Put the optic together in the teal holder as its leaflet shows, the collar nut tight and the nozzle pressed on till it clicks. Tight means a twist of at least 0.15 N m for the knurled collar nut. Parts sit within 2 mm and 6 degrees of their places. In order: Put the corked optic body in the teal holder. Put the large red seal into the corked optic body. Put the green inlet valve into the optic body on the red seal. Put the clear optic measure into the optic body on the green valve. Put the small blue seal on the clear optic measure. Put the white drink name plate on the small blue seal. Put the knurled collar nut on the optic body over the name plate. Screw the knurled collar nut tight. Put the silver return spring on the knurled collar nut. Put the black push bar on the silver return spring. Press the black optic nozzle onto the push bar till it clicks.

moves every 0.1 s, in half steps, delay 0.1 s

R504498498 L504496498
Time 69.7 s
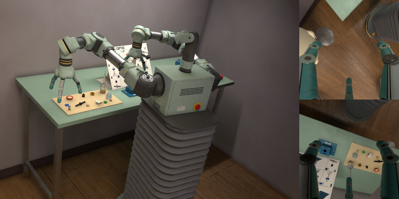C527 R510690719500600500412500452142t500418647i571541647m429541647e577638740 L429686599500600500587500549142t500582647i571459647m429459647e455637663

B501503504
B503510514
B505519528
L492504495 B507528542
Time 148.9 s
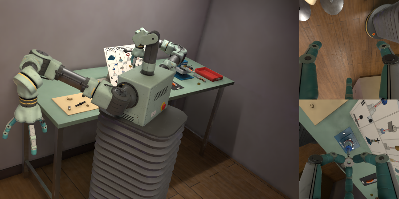C527 R515704765500600500535500594021t500481632i516509632m484509632e580659739 L419686498500600500548500588142t500582647i571459647m429459647e408637565

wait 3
R500496496
hold
hold
R502496496
hold
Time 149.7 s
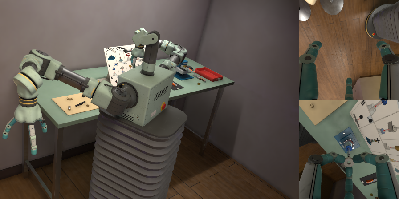C527 R515704765500600500535500594021t500481632i516509632m484509632e580659739 L419686498500600500548500588142t500582647i571459647m429459647e408637565

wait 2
R502508498
R502518498
R502528498
R504528498
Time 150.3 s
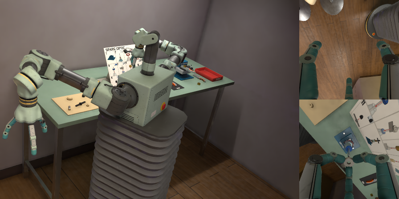C527 R515706765500600500535500594021t500481632i516509632m484509632e580660739 L419686498500600500548500588142t500582647i571459647m429459647e408637565

R502528498
R502526498
R502528496
R502534498
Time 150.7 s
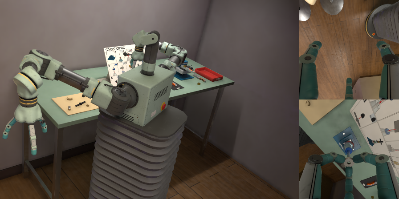C527 R515711765500600500535500594021t500481632i516509632m484509632e581661739 L419686498500600500548500588142t500582647i571459647m429459647e408637565

R502548496
R502558498
R502554496i497498499m504496497
R502544498
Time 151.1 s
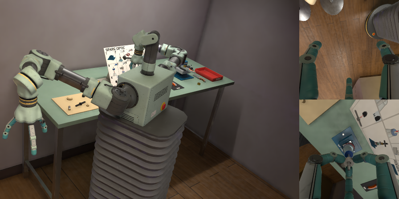C527 R515719765500600500535500594021t500481632i516509632m484509632e581663739 L419686498500600500548500588142t500582647i571459647m429459647e408637565

R502526498
hold
hold
hold
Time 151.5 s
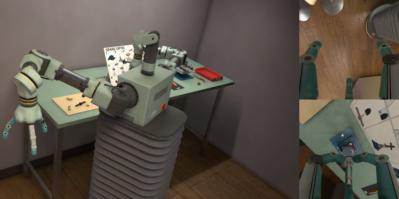C527 R516724765500600500535500594021t500481632i516509633m483508632e581664739 L419686498500600500548500588142t500582647i571459647m429459647e408637565

hold
R500496498500498500500
R500496498500496500500
R500496498500494500500
hold
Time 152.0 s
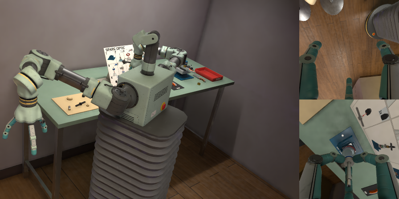C527 R515724765500600500534500594021t500481632i516509633m483508632e581663739 L419686498500600500548500588142t500582647i571459647m429459647e408637565

R502498500500496500500
hold
hold
R500496498
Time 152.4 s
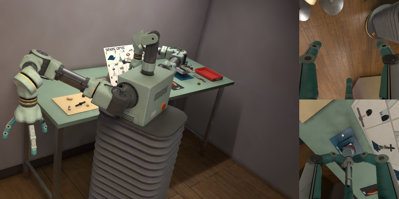C527 R515724765500600500532500595021t500481632i516509633m483508632e581663739 L419686498500600500548500588142t500582647i571459647m429459647e408637565

hold
Ri496497498m505498498
Rt500502499i497498498m504499498
Rt500501500i499499500m501499500
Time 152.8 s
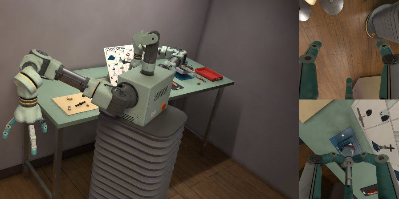C527 R515724765500600500532500595021t500481632i516508632m484508632e581663739 L419686498500600500548500588142t500582647i571459647m429459647e408637565

Rt500499500i501501500m499500500
Rt500498500i502502500m498500500
R502498498t500496500i503502500m497501500
Rt500495500i504502500m496502500
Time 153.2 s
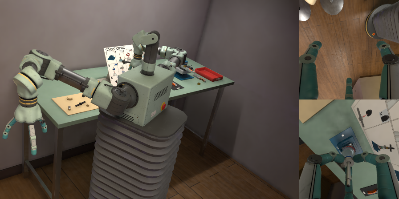C527 R515724765500600500532500595026t500478632i518510633m482509633e581663739 L419686498500600500548500588142t500582647i571459647m429459647e408637565

Ri504503500m496503500
Rt500498500
hold
hold
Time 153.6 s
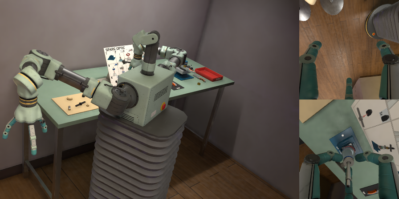C527 R515724765500600500532500595035t500474633i522513633m478513633e581663739 L419686498500600500548500588142t500582647i571459647m429459647e408637565

Rm500501500
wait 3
R502478496
R502454496
R500420498
R496398496
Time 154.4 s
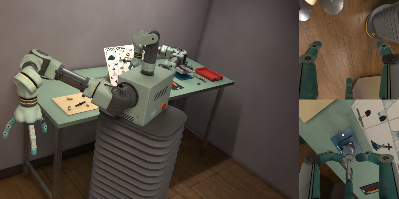C527 R516718765500600500532500595035t500474633i522513633m478513633e581663739 L419686498500600500548500588142t500582647i571459647m429459647e408637565

R473402484
R447426467
R418470451
R400508442
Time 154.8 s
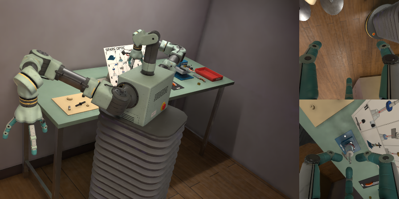C527 R509706762500600500532500595035t500474633i522513633m478513633e575657741 L419686498500600500548500588142t500582647i571459647m429459647e408637565

R391534435
R387544432
R387548432
R387548432
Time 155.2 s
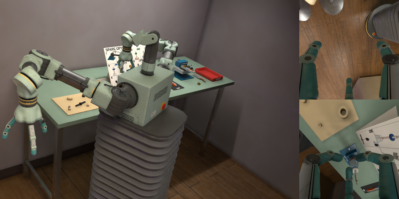C527 R491712752501600500532499595035t500474633i522513633m478513633e561653744 L419686498500600500548500588142t500582647i571459647m429459647e408637565

R387548432
R385548432
R385550432
R387550432e372508489
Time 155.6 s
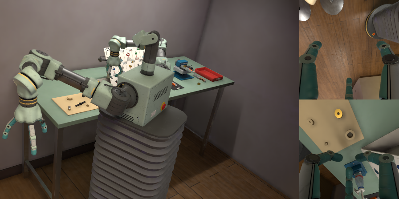C527 R472720741501600500532500595035t500474633i522513633m478513633e542653745 L419686497500600500548500588142t500582647i571459647m429459647e408637565

R389554435
R395560437
R412574449
R433586458
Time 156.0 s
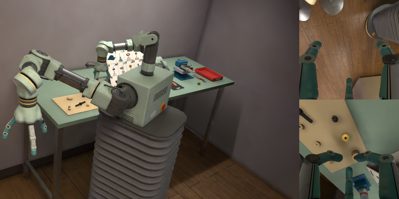C527 R455730732501600500532500595035t500474633i522513633m478513633e523656742 L419686497500600500548500588142t500582647i571459647m429459647e408637565

R460582475
R481566486
R494542496
R500520498
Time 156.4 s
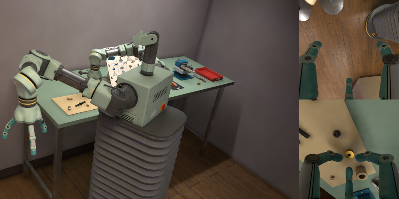C527 R450742728501600500532500595035t500474633i522513633m478513633e516663740 L419686497500600500548500588142t500582647i571459647m429459647e408637565

hold
hold
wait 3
R504498502
hold
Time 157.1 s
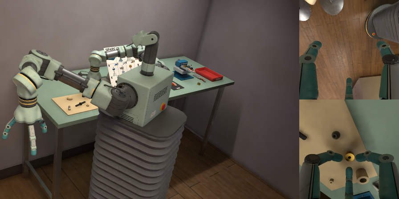C527 R450743728500600500532500595035t500474633i522513633m478513633e516663740 L419686497500600500548500588142t500582647i571459647m429459647e408637565

hold
hold
hold
R502512498
R502528498
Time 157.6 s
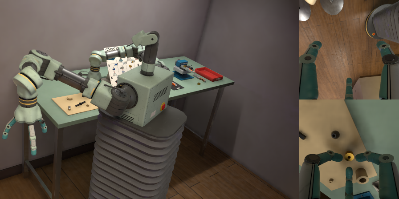C527 R450743729500600500532500595035t500474633i522513633m478513633e516664740 L419686497500600500548500588142t500582647i571459647m429459647e408637565

R502536498
R502534500
R502522500
hold
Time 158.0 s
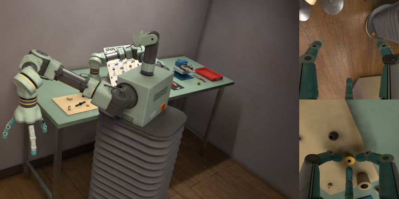C527 R450748729500600500532500595035t500474633i522513633m478513633e516667740 L419686497500600500548500588142t500582647i571459647m429459647e408637565

hold
hold
hold
Rt500505500i496497500m504497500
hold
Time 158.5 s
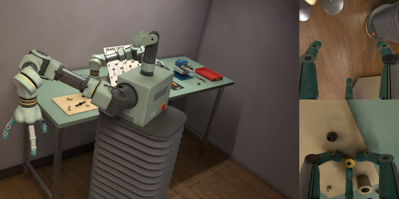C527 R450750729500600500532500595035t500474633i522513633m478513633e516667740 L419686497500600500548500588142t500582647i571459647m429459647e408637565

Rt500505500i496497500m505497500
Rt500503500i495498500m505498500
Rt500503500i495498500m505498500
Rt500498500i499500500m501500500
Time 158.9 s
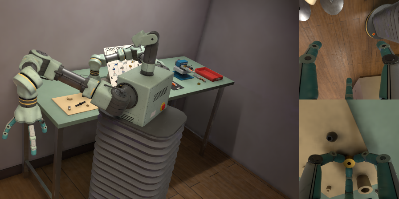C527 R450750729500600500532500595023t500480633i517510634m483510634e516667740 L419686497500600500548500588142t500582647i571459647m429459647e408637565

Rt500500498i497498497m503498497
Rt500502497i494497495m506496495
Rt500503498i494497496m506497496
hold
hold
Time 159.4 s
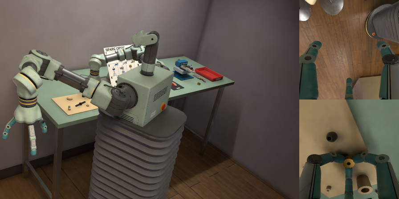C527 R450750729500600500532500595022t500480631i516509632m484509632e516667740 L419686497500600500548500588142t500582647i571459647m429459647e408637565

R502486498
R502474498
R504454500
R508436503
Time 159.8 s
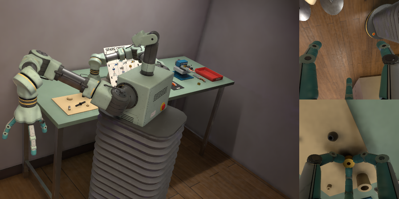C527 R450747729500600500532500595022t500480631i516509632m484509632e516666740 L419686497500600500548500588142t500582647i571459647m429459647e408637565

R519412510
R533396517
R554392527
R573398538
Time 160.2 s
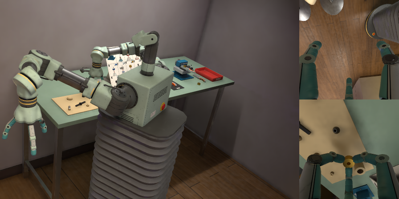C527 R454732731500600500532500595022t500480631i516509632m484509632e522657742 L419686497500600500548500588142t500582647i571459647m429459647e408637565

R590410548
R600420552
R606428555
R608430557
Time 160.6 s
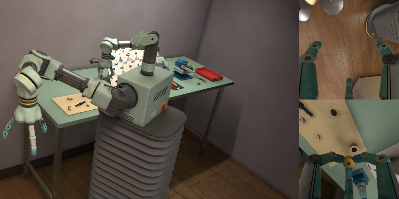C527 R468719739500600500532500595022t500480631i516509632m484509632e539651744 L419686497500600500548500588142t500582647i571459647m429459647e408637565

R608432557
R606430557
R606432555
R608434555
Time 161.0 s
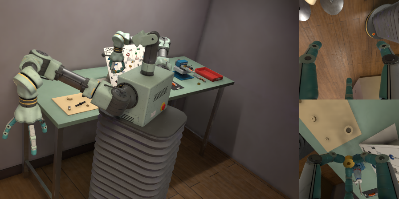C527 R485708748499600500532500595022t500480631i516509632m484509632e556650744 L419686497500600500548500588142t500582647i571459647m429459647e408637565

R611446559
R613460560i496499498
R613480560
R608496557
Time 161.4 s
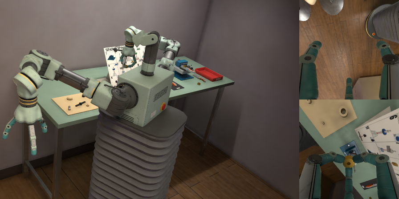C527 R503701758499600500532500595022t500480632i516509632m484509632e571653742 L419686497500600500548500588142t500582647i571459647m429459647e408637565

R588504547
R565506534
R539504519
hold
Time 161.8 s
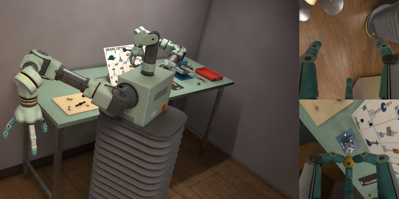C527 R515702765500600500532500595022t500480632i517509632m484509632e579659740 L419686498500600500548500588142t500582647i571459647m429459647e408638565

R508498501
hold
hold
hold
hold
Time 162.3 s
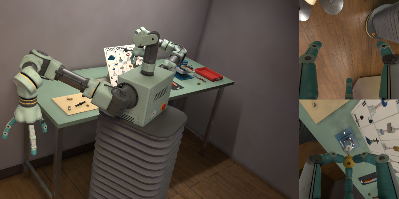C527 R516703765500600500532500595022t500480632i517509632m484509632e579659739 L419686498500600500548500588142t500582647i571459647m429459647e408638565

hold
R500496496
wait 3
R502506496498500500500
R502516496
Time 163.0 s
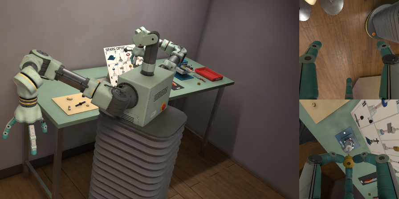C527 R515703765500600500532500595022t500480632i517509632m484509632e579659740 L419686498500600500548500588142t500582647i571459647m429459647e408638565

R502526498496500500500
R500528498
R500526498
R502524498
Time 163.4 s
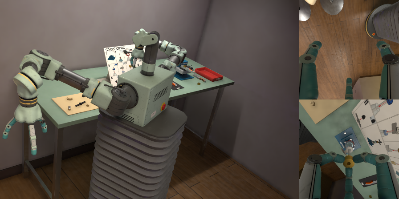C527 R515707765501600498532502595022t500480632i517509632m484509632e579660740 L419686498500600500548500588142t500582647i571459647m429459647e408638565

R502524496
R502528496
R502538498
R502548498
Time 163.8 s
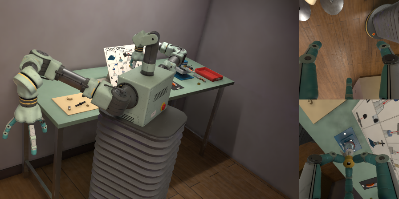C527 R515712765500600498532502595022t500480632i517509632m484509632e580662739 L419686498500600500548500588142t500582647i571459647m429459647e408638565

R502548498t500503498m505499498
R500538496
R500522498i496498499
R502510496
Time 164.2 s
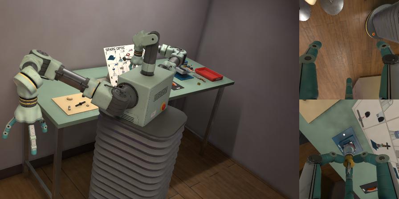C527 R515719765501600498532502595022t500480631i517509632m484510632e580663739 L419686498500600500548500588142t500582647i571459647m429459647e408638565

Ri495498498m505498497
hold
Rt500502499i496499498m504498498
Rt500501500m503498499
R500496498500508500500
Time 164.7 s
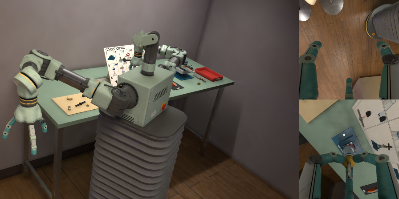C527 R515720765500600498532502595022t500480631i517509632m484510632e581663739 L419686498500600500548500588142t500582647i571459647m429459647e408638565

R502496498500544500500
R502498498500584498500i497500499
R502498498500618498500t500502499
R502498498500634498500
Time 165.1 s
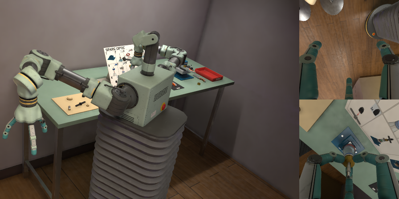C527 R516720765500600498563501578023t500480632i517509632m484510633e581663739 L419686498500600500548500588142t500582647i571459647m429459647e408638565

R502498498500640498500m503498498
R502498496500640496500i496499498m504497498
R502498496500642496500t500503498i495499497m504497497
R502498496500642496500m505497497
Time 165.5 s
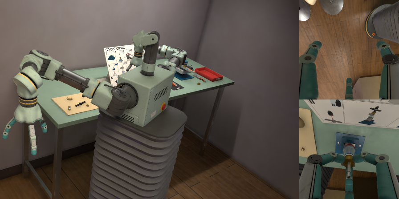C527 R516720765500600498597500522022t500480632i517509632m484509633e581664739 L419686498500600500548500588142t500582647i571459647m429459647e408638565

R500496496500642496500i495499498
R500496496500642498500e494494501
R500496496500642498500
R500496496502642496500
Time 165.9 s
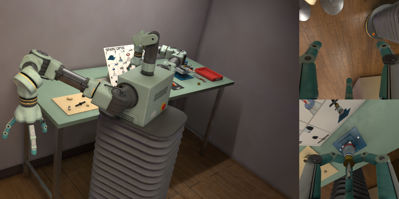C527 R515720764500600497579498439022t500480631i517509632m484509632e581664739 L419686498500600500548500588142t500582647i571459647m429459647e408637565

R500498496500642496500
R500496496500642496500
R500498496500642496500
R500498498500642496500
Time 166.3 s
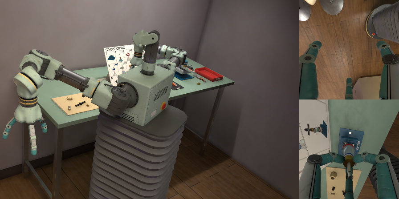C527 R515720764500600497514497401022t500480631i517509632m484509632e581664739 L419686498500600500548500588142t500582647i571459647m429459647e408637565

R498498498500642496500
R498496498502642496500
R498496498502642496500
R500498498502642496500
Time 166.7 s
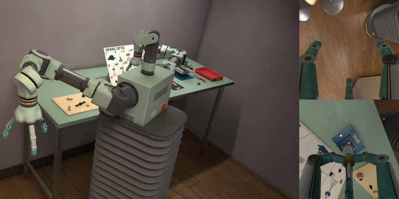C527 R515720764501600498440498420022t500480631i517509632m484509632e580664739 L419686498500600500548500588142t500582647i571459647m429459647e408637565

R500498500500642498500
R500498500500642498500
R502498500500642498500e496492502 Le502502504
R502496500500642496500
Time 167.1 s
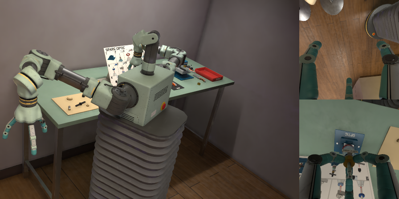C527 R515720764500600497401500484022t500480631i517509632m484509632e580664739 L419686498500600500548500588142t500582647i571459647m429459647e408637565

R502496500500644496500
R502496500500642496500t500502499i494499497m504497498
R502498498500602498500
hold
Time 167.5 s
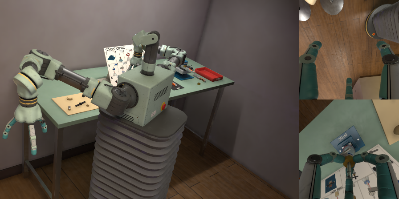C527 R515720765500600497416502554022t500480631i517509632m484509632e580663740 L419686498500600500548500588142t500582647i571459647m429459647e408637565

hold
hold
hold
hold
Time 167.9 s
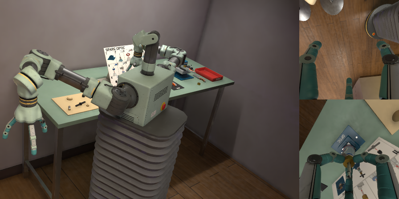C527 R515720765500600497422502562022t500480631i517509632m484509632e580663739 L419686498500600500548500588142t500582647i571459647m429459647e408637565

Rt500502499i496499498m503498498
R500496498500496500500t500501500i498500500m501499500
R502496498500478500500t500499500i501500500m499500500
R502496498500454500500t500498500i502501500m498501500
R502498498500418502500t500496500i503502500m497502500
R502496496500388502500
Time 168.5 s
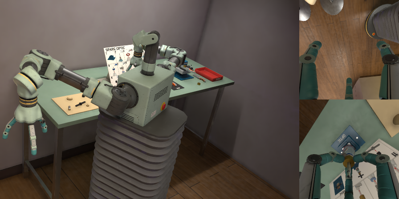C527 R515720765500600497414502550025t500478632i518510633m482509632e580663739 L419686498500600500548500588142t500582647i571459647m429459647e408637565

R502496496500368504500t500499500i502501500
R502496496500360504500i502501500m498501500
R502496498500356504500t500500501m499501500
R502496498500354504500i501501500m499501500
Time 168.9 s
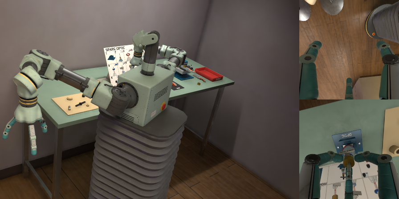C527 R515720765500600497402500482031t500477632i520511633m480511632e580664739 L419686498500600500548500588142t500582647i571459647m429459647e408637565

R502496498500354504500
R502496498500354504500
R502496498500354504500
R500496498500354504500
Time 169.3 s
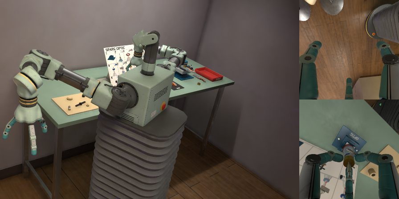C527 R515720765500600497436498423032t500476633i521512633m479512633e581664739 L419686498500600500548500588142t500582647i571459647m429459647e408637565

R500496498500354504500
R500496498500354504500
R502496498502354504500e494494501
R502496498502354504500
